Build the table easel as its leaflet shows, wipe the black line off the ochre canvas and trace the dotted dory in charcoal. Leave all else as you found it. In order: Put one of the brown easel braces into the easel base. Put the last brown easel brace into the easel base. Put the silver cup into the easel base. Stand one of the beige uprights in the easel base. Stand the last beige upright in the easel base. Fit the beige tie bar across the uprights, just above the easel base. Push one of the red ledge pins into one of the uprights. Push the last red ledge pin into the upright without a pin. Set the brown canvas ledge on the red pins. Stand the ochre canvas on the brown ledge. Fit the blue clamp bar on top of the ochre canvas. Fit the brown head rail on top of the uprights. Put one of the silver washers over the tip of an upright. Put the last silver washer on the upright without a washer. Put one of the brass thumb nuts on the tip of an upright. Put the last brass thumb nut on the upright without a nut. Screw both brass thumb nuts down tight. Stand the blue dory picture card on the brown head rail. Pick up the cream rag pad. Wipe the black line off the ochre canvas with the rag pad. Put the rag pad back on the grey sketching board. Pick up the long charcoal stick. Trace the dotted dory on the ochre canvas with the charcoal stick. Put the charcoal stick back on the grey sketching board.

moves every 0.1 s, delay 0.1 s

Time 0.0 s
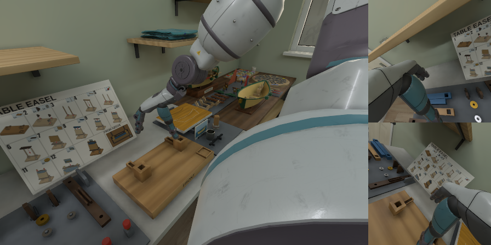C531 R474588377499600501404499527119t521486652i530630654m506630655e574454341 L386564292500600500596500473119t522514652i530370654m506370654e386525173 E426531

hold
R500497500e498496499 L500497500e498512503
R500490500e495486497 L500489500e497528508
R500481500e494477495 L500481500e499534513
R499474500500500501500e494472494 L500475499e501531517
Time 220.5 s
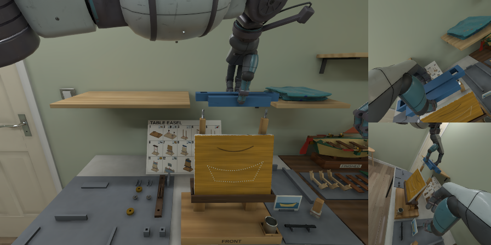C520 R628547352483598511419479555034t521531653i533585654m509586654e669559241 L540525376500600501503501400049t521475653i533406654m510406654e433486310 E500520

hold
hold
hold
hold
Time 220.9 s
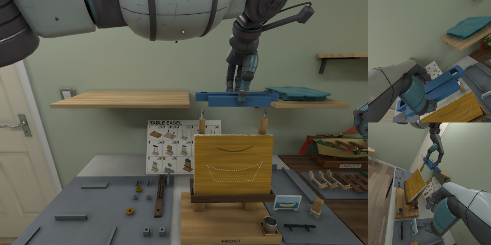C520 R628547352483598511419479555034t521531653i533585654m509586654e669559241 L540525376500600501503501400049t521475653i533406654m510406654e432487310 E500520

hold
hold
L500503499
L500506498
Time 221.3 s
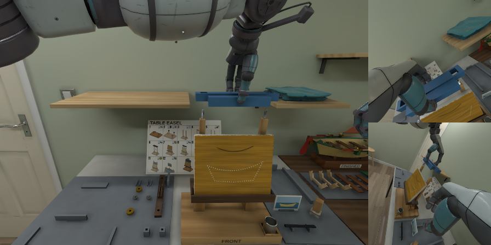C520 R628547352483598511419479555034t521531653i533585654m509586654e669559241 L540526376500600501503501400049t521475653i533406654m510406654e432487310 E500520

L499507497
L499507497501500500500
L499510498
L500514499
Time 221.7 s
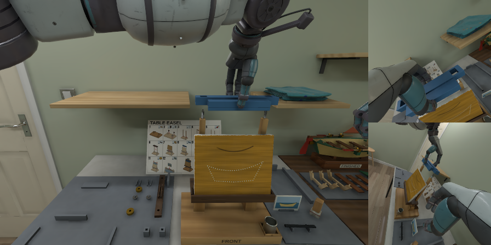C520 R628547352483598511419479555034t521531653i533585654m509586654e669559241 L540529375500600502503502400049t521475653i533406654m510406654e431488311 E500520

L500516501e498504502
L500516501
L500515500
L501514499
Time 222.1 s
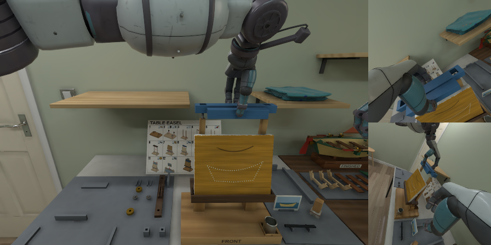C520 R628547352483598511419479555034t521531653i533585654m509586654e669559241 L540536375500600502503502400049t521475653i533406654m510406654e430490312 E500520

L500512500
L500510500
L500509500
L500508500
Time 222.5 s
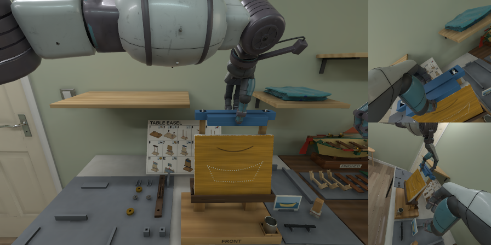C520 R628547352483598511419479555034t521531653i533585654m509586654e669559241 L540541375500600502503502400049t521475653i533406654m510406654e430492313 E500520

L500505500
hold
hold
L500506500
L500513500e499503501
